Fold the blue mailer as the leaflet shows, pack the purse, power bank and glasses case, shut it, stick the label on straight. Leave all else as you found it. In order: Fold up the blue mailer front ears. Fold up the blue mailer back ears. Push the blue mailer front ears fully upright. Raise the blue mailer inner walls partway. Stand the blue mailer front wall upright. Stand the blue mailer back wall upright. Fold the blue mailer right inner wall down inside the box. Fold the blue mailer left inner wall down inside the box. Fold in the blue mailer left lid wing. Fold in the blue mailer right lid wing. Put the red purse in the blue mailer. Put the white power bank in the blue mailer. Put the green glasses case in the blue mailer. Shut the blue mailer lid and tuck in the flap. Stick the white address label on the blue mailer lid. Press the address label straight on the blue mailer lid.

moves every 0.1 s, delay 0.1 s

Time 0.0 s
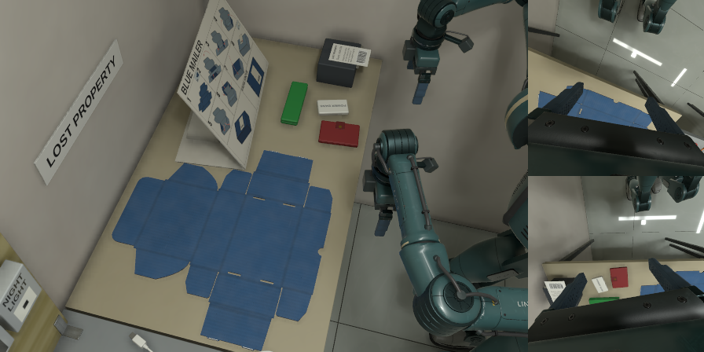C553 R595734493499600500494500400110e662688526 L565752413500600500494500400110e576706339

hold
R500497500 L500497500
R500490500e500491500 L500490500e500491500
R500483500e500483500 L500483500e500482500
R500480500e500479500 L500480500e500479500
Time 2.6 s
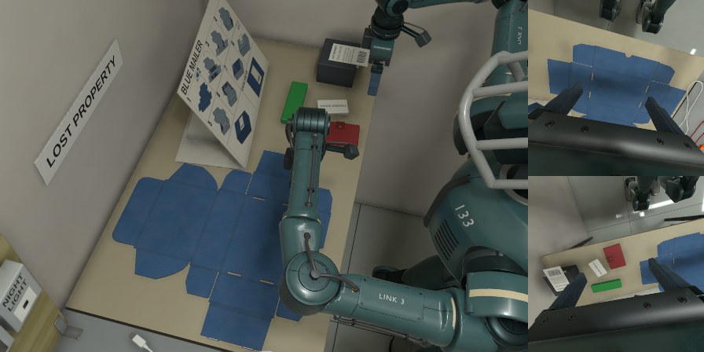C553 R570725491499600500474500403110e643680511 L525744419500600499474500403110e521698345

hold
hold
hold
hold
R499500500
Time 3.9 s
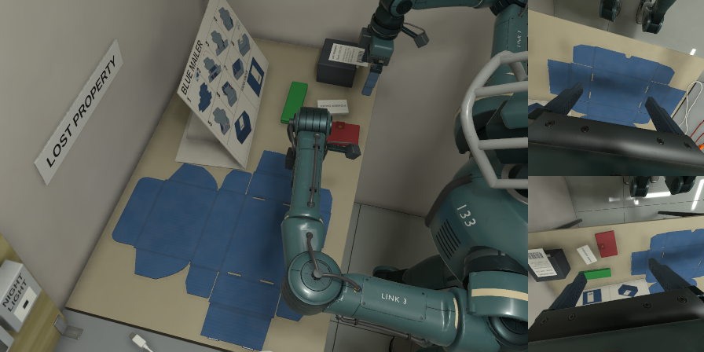C553 R563726492482598497491495401110e644687514 L525744419500600500474500403110e521698345

R471496497501483520500
R468493495503481523500
R465489494505480526500
R462485492507480528500
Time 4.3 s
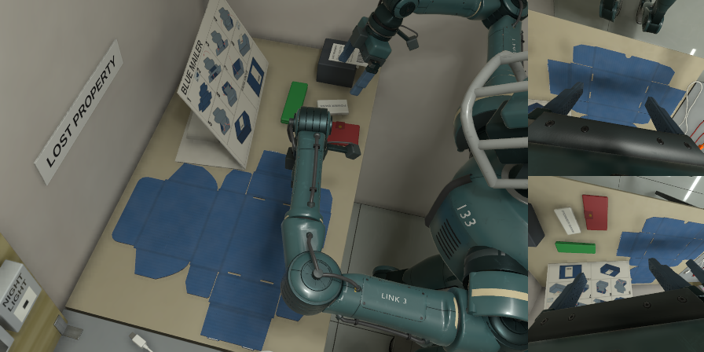C553 R551724491456589491517498401110e644700517 L525744419500600500474500403110e521698345

R457481491510480531500e489534503 Le500501500
R453482494515482533500
R452488498518486532500
R458498502519490527500e491523500
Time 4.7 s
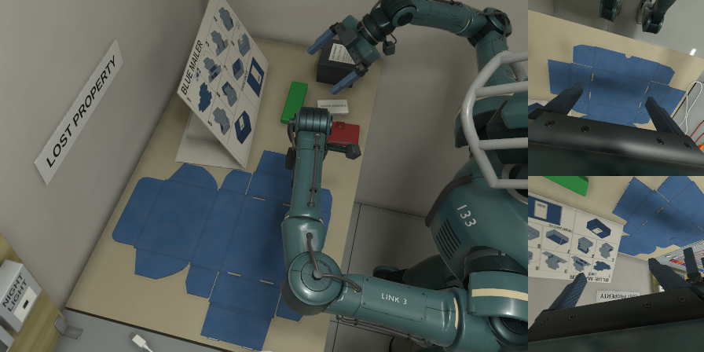C553 R534717488425564485539526412110e639715518 L525744419500600500474500403110e521698345

R463505503520492525500e496514499
R469510500522492523500e499508499
R475514493523490522500e499506499
R482517484524488521500e499507499
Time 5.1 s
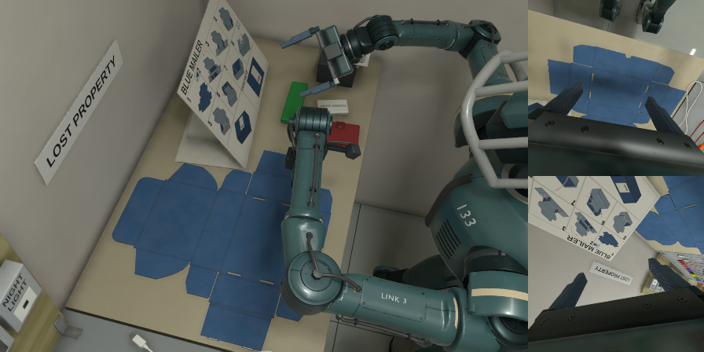C553 R518718489407536489533564431110e636722518 L525743419500600499474500403110e521698345

R490520474525484521500e500506499
R498519464526480521500e500505499
R505514456529477524500e498505499
R511503452531476527500
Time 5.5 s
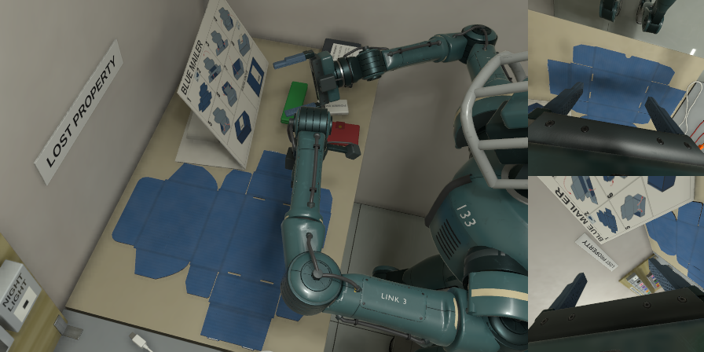C553 R513726479404513476521592467110e636725518 L525744419500600499474500403110e521698345

R516489451536475533500
R519475453540476539500
R522469456543477544500
R526473458545477546500
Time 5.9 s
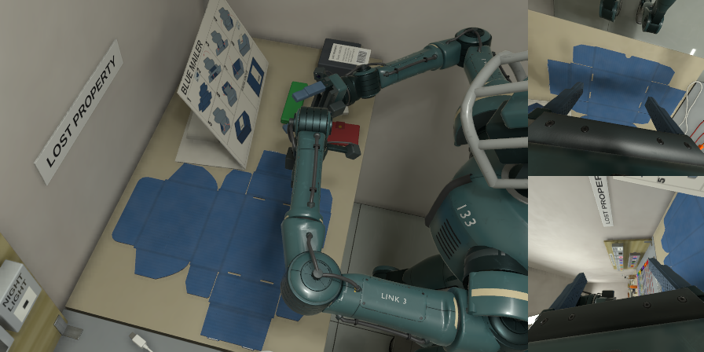C553 R518722458417491444477595520110e633727518 L525744419500600499474500403110e521698345

R529483462546477546500e486495502
R530496467545478544500e486493502
R528508474544478542500e485494501
R525518482543478539500e486493501
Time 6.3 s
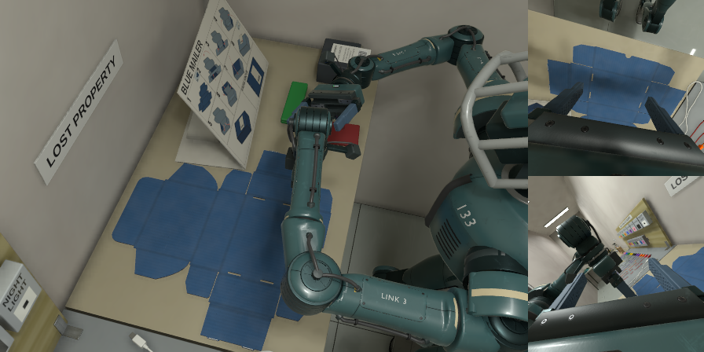C553 R530715442447494415419534548110e628725518 L525744419500600499474500403110e521698345

R520525492542478536500e486491501
R515530502541479533500e488491501
R510531511540480529500e487491500
R506531518539480525500e487489500
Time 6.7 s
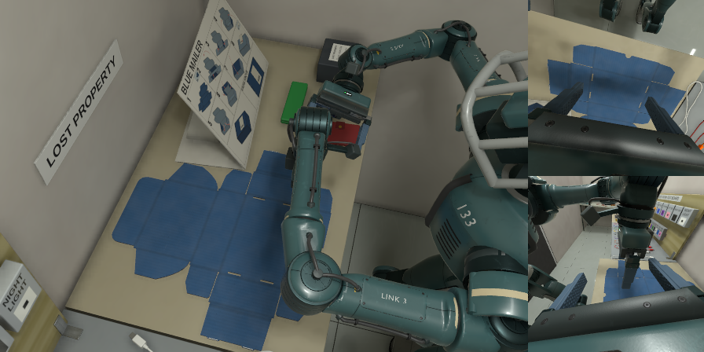C553 R539725438470529409409461517110e622722519 L525744419500600499474500403110e521698345

R503530523538480522500e488490500
R502531526536480518500e487491499
R503532526534479513500e486494499
R505532525532478509500e487494499
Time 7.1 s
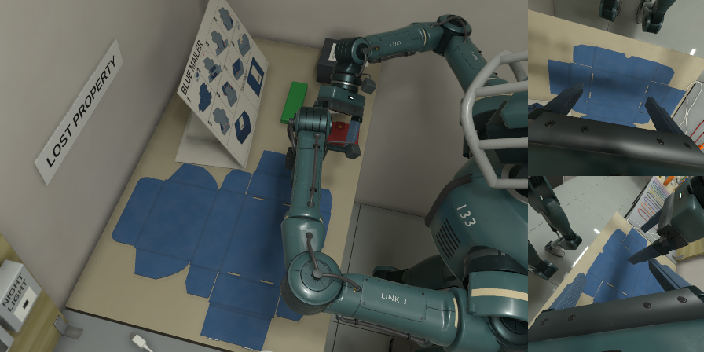C553 R541738446479567429430439463110e617718519 L525744419500600499474500403110e521698345

R506531524529478505500e485494498
R507529523527479503500e485495497
R507525521524480501500e487496498
R507519519520482499500
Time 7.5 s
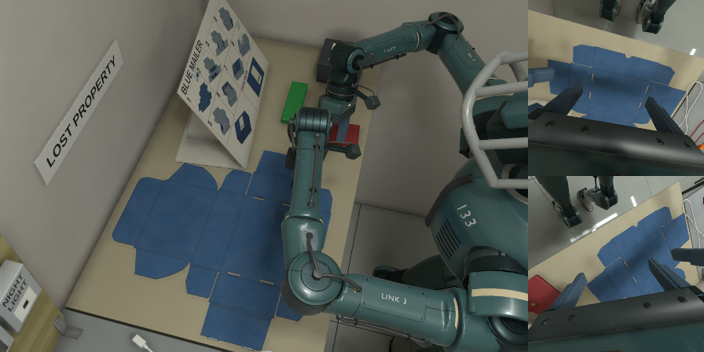C553 R543751457489591460454460421110e611715518 L526744419500600499474499403110e521698345

R506515517517485499500
R504511515514488499500
R503508512512490499500
R501506508508493498500e494497499
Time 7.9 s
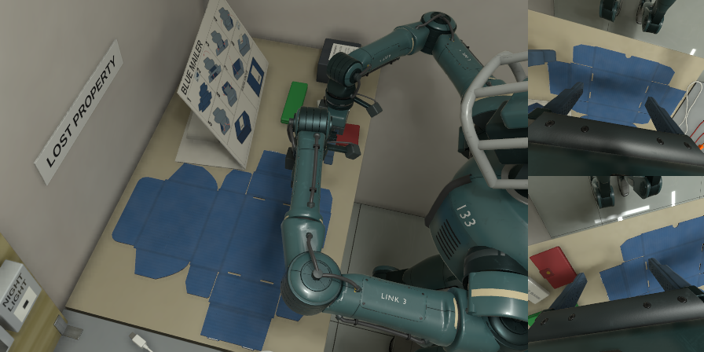C553 R545758464497598483474483405110e607715517 L525743419500600499474500403110e521698345

R501503505505496499500e496495499
hold
hold
R500500500
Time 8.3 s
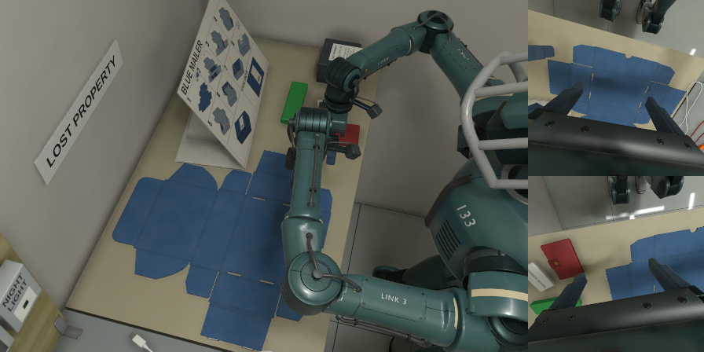C553 R546759467499600491481492402110e606713517 L525744419500600499474500403110e521698345

hold
R500501500500500500460 L500501499500500500460
R496513492500500500460 L498511487501501500460
R492529483500500500460 L495524472501501499460
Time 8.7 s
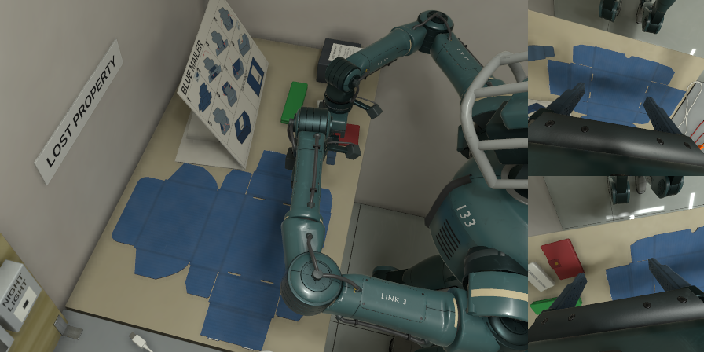C553 R546760467499600491480491402110e606713517 L525744418500600500474500403100e521698345

R489538476 L492532463502501499460
R489539475 L493534460502502499460e497519454
R491537477500500500460 L494533461502502499466e501517455
R492536479500501500460 L493533461502502499500e503518457
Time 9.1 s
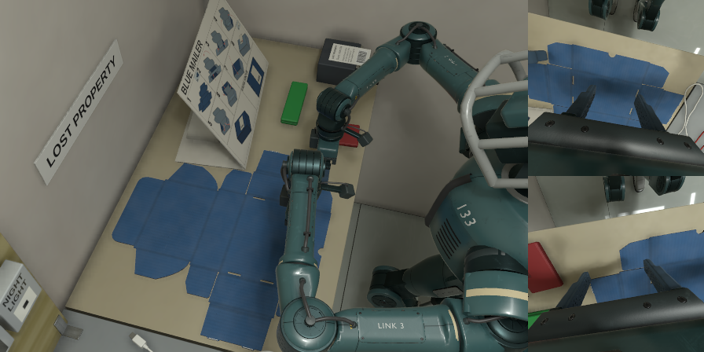C553 R541775457500600491480492402089e597719513 L523757403502600503472503404064e519706329

R494530485499501500460e490508495 L493533461e507519458
R495521492499500501468e494508495 L493531462502502500500e510515459
R499514497 L494534461502502499500e512515460
L493533461e515516459
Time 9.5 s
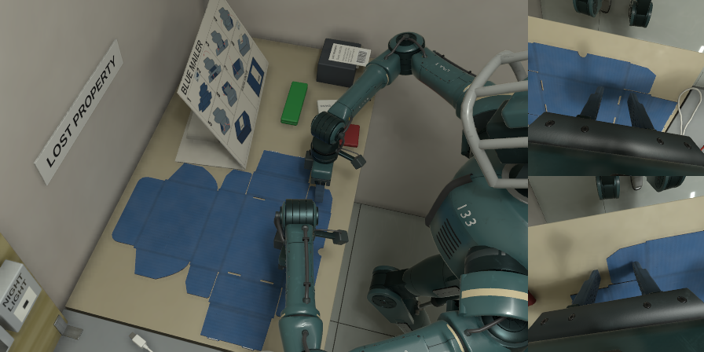C553 R539787451500600491480491402053e592724510 L520771386502600505469506405044e522713311

L493532462501501499500e516513464
L493531465502502500500
L496528476
L498522488
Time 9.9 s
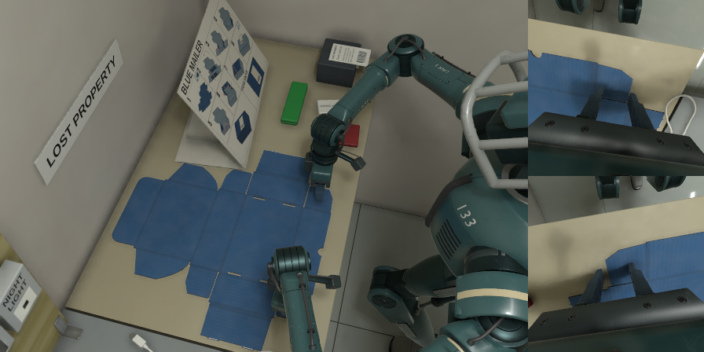C553 R539788451500600491480491402044e592726510 L518785371504600508467509406044e528719295

L499513497
hold
L500501500
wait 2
R499500497 L501501503
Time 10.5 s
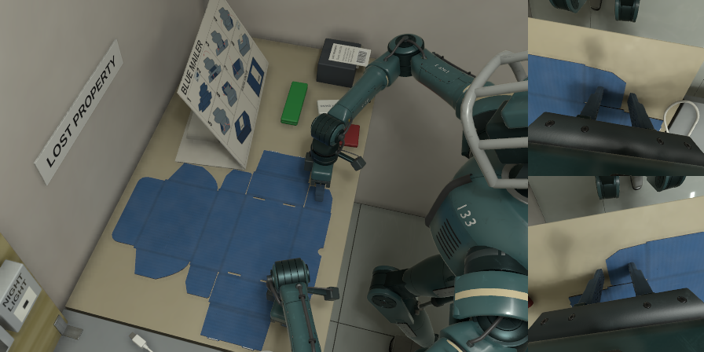C553 R539788451500600491480491402044e592725510 L517789369503600508467508406044e530721293

R498501494 L503501505
R498501494 L504501507
R499501496 L504501507
R499499497500501506500 L502500505504500504500
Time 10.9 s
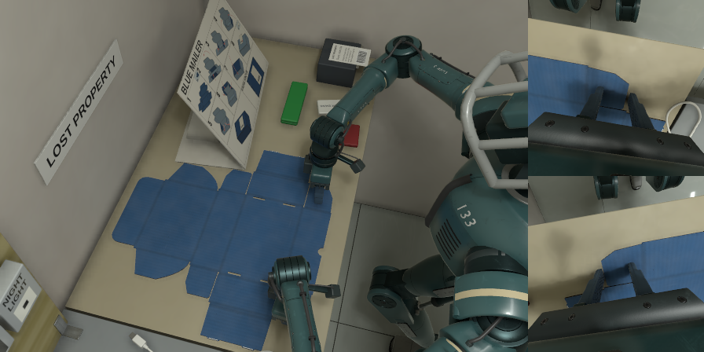C553 R539788449500600491480491402044e590726509 L518789371503600507467508406044e529721294

R500497498499501514500 L501498503508499510500
R500494497498501519500 L501494503512498515500
R500492497497502519500 L501492503513498515500
R499490495497503519500 L500490504513497515500
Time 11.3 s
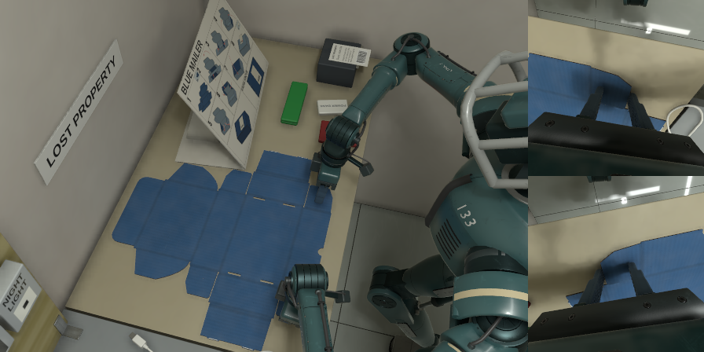C553 R538786449480598491480487403044e596726512 L518788371487598518467513406044e532722289

R498489494497505520500 L500489505513495515500
R497489496498508516500 L500488505510492513500
R496489497498511510500 L499489504506489509500
R496489497497510505500 L498489505505490503500
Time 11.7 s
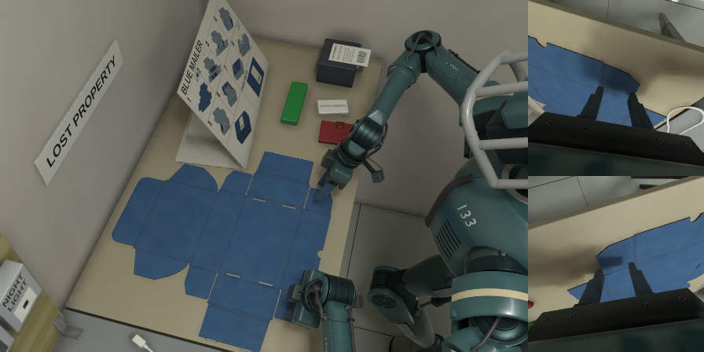C553 R538782448456589491475479406044e603727514 L518783373467589530472521406044e538723282

R497489495496507500500 L500489506504493498500
R498489493493502495500 L501489507504498491500
R498489491489497491500 L503489509505503486500
R497489489487494488500 L504488512505506483500
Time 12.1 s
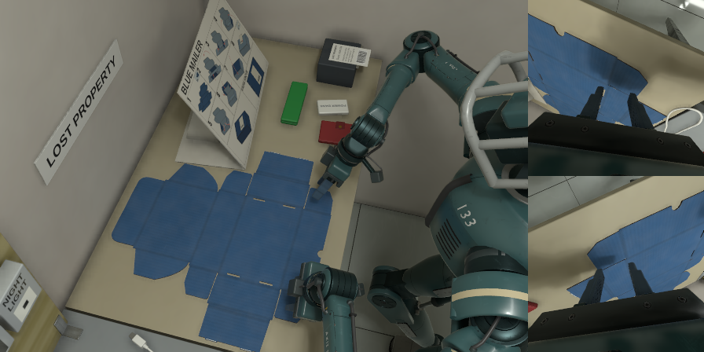C553 R536777445458590487467472410044e602726514 L518779376471590533481529406044e537723283

R497489486488491488500 L506488514505509484500e495491505
R496491480488490489500 L507490519504511484500e490492511
R495493476489490489500 L508493523504511485500e487498518
R494498473492491490500 L508499527502509487500
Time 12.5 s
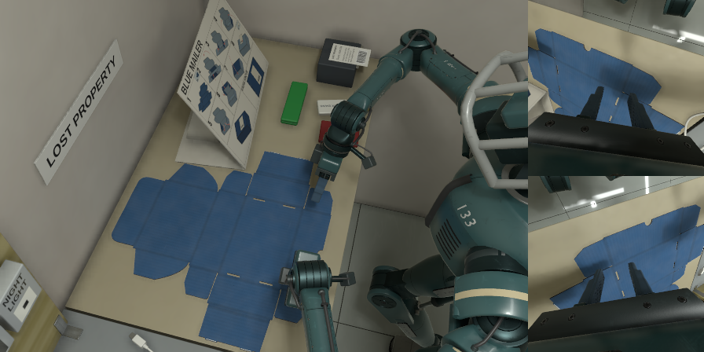C553 R535773438476591466473460412044e599724513 L521774383497591541477539411044e535720285

R493504473496494491500 L508504527500506490500
R493511475498497494500 L508510526499503494500
R494516477 L507515523
R495518482 L505518518
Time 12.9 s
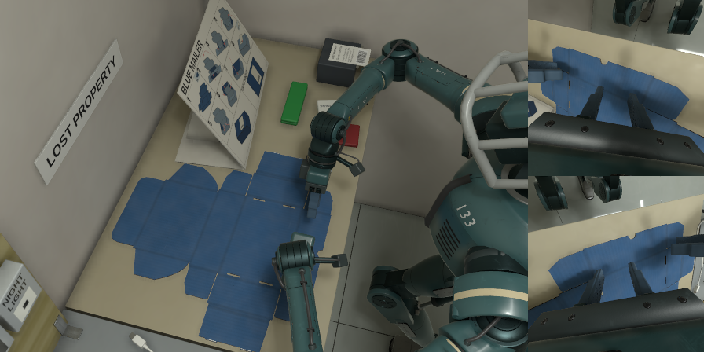C553 R532775427489591459475458413044e587727507 L524777394512591541476543413044e528722296

R496518486 L503519514
R497516491 L502516509
R499511496 L501511505
R500506499 L500506501
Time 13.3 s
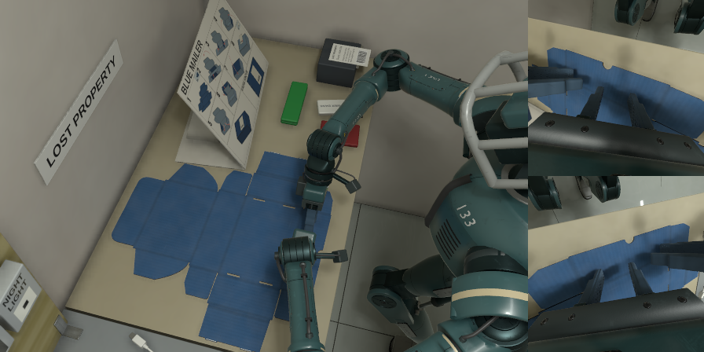C553 R530782422489591459475458413044e583731503 L526784399512590541476543413044e526726302

hold
hold
hold
R500491504508500498500 L498489491492500502500
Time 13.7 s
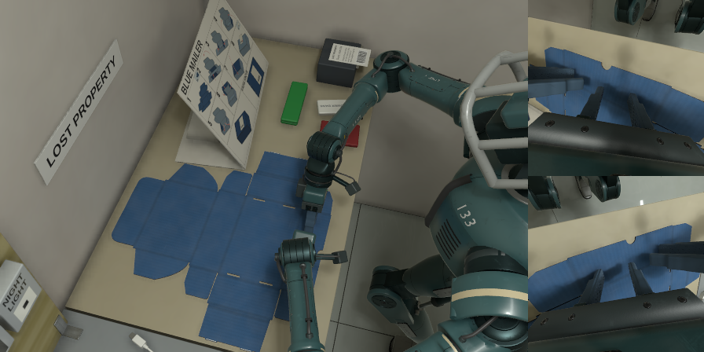C553 R530783421489591459475458413044e583732503 L526785399511590541476543413044e526727302

R500483510515500496500 L494480480485500504500
R502479518519500495500e481472493 L486483470483500505500
R505485527520500495486e487476495 L478494466485500504500
R507498534520500495500e494485498 L465503474487500503500
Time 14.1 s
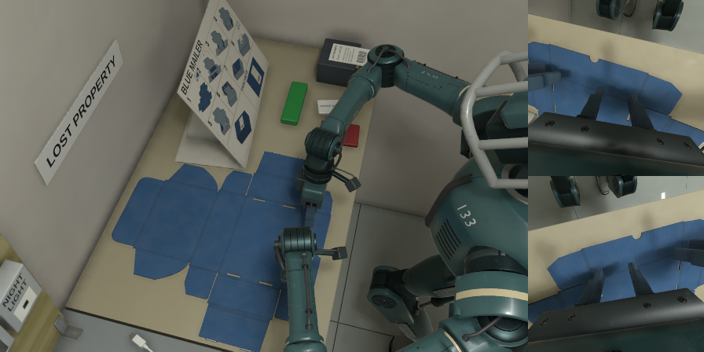C553 R531777427494598479473478406044e578726501 L522779390506597523474524406044e525721303

R509514536518500495460e499494500 L454508487491500502500
R507523525511500496466 L448508494494502501500
R503523509 L447505494497503501500
R500515500501500500500 L448503494498503501500e494497518
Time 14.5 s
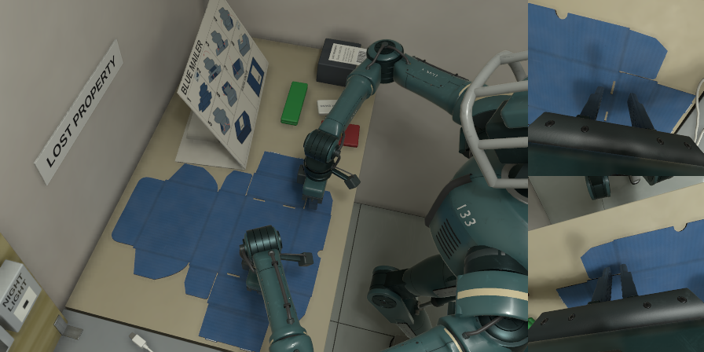C553 R534783439500600499473499404012e577722501 L502782384504599511472512405044e523719306

R500506499 L448502495499503501500
L446502495499503501500
L450503494499502500500
L469502496499501500500
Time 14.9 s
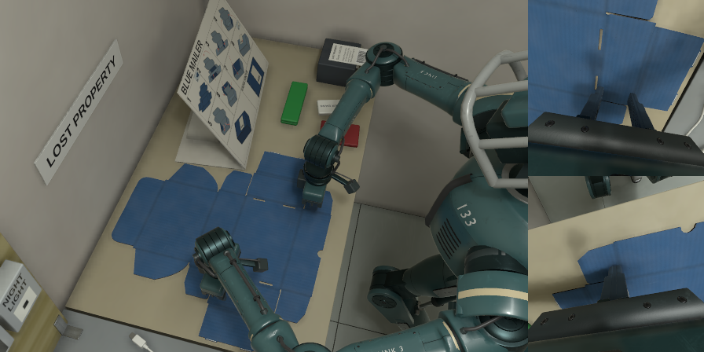C553 R534786438500600500473500404000e577724500 L480783382505600509468510406044e521718315

R502499500 L488500499
R513499496
R523500493500500500540
R519501495500500500540
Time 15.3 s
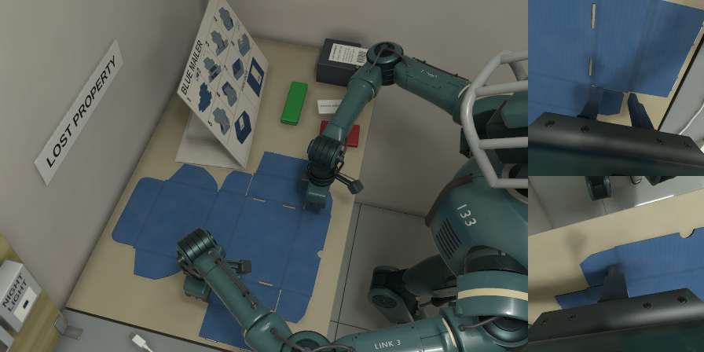C553 R538785437500600500473500404000e577724501 L474783381505600508467509406044e520719320

R507500499500500500540
R501500500500500499537
hold
hold
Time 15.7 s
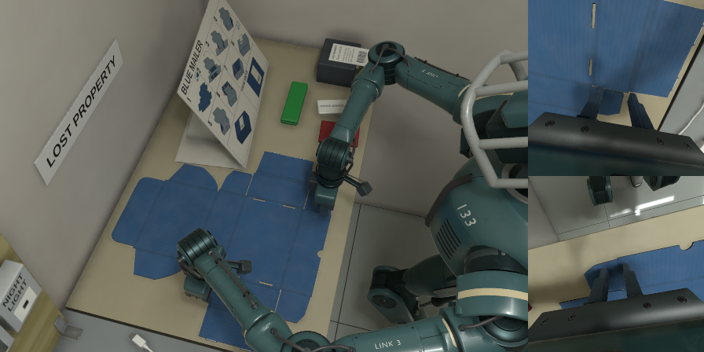C553 R541785437500600500473500404030e578724501 L474783381504600508467509406044e520719320

hold
hold
R498500500
R491498503
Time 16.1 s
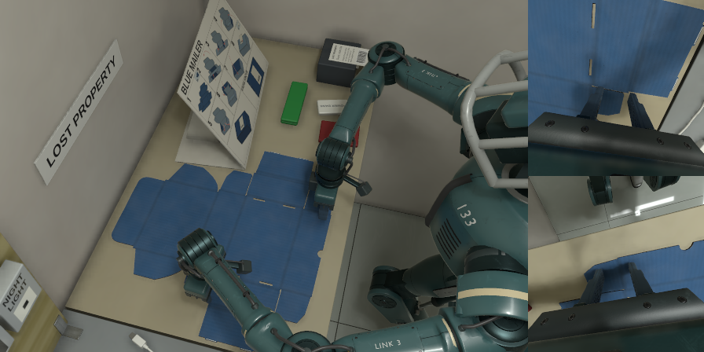C553 R541785436500600500473500404044e578724501 L474783381504600508467509406044e520719320

R481495506
R470492510
R463492514499499501500
R461494519
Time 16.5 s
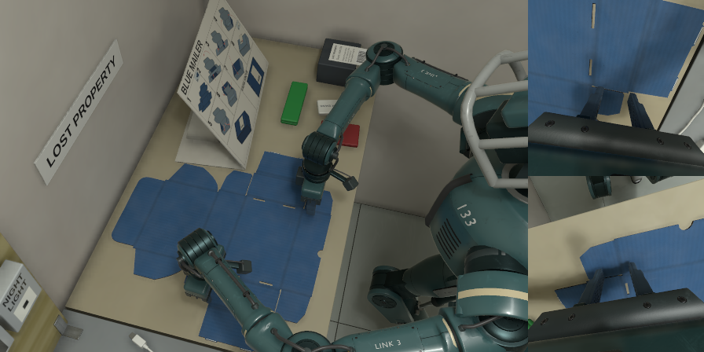C553 R531783440501600500473500404044e576723500 L474783381504600508467509406044e520719320

R462497524498498501500
R462499526497498500500
R462499527497498500500
R462499527497498501500
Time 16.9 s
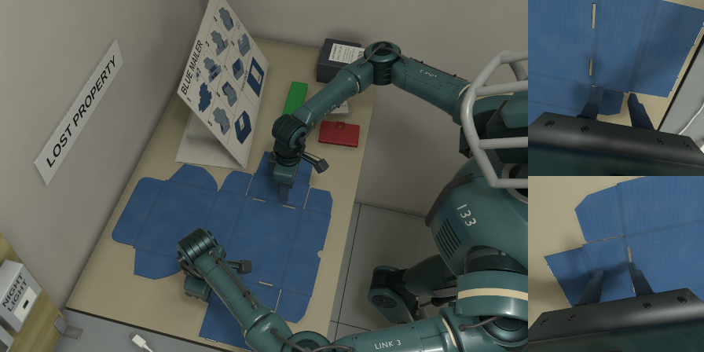C553 R517782448500600497475497403044e574722499 L474783381504600508467509406044e520719320

R462499527498498501500
R463499526498498501500
R465499524498498501500
R477499516
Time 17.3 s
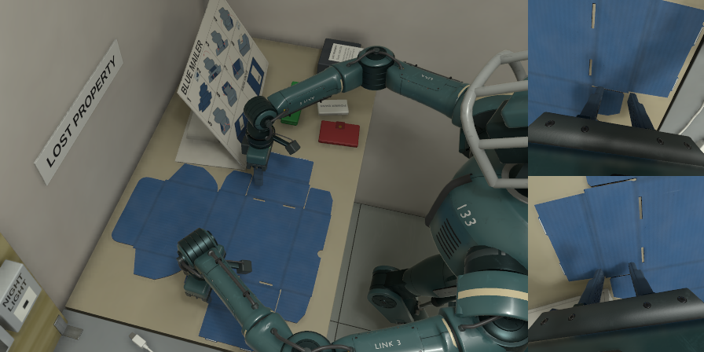C553 R500782461500600492478492403044e570722494 L474783381504600508467509406044e520719320

R492499506500499501500
hold
hold
R521503493 L520503494500501500500
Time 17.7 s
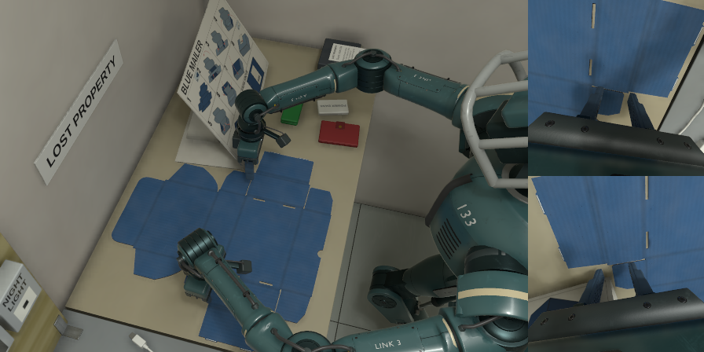C553 R496781464499600491480491402044e568721492 L474783381504600508467509406044e520719320

R542505486 L540505487e508498463
R553505483 L550505483
R551504483499501499500 L549504484500500500500
R552506484499501499500 L549505484
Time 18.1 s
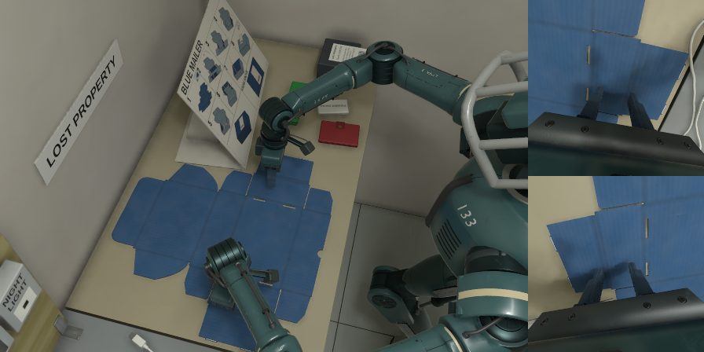C553 R512783459499600492480492402044e576722500 L490785376504600508466509406044e523718308

R552506484 L550505484500501500500
R550506484 L548505484
R545506485 L543507486e511499480
R531510489 L530511491
